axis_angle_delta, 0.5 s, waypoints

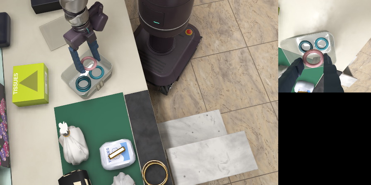R 546 -31 851, 9 19 -98, -98 20 -5, 66. Camera 893 409 1876, -29 -19 -94, -53 85 -1

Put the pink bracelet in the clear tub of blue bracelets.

position: 0.4 0.2 -6.5; rotation: -0.46 -0.85 -0.25 0.1; gripper: 5.0
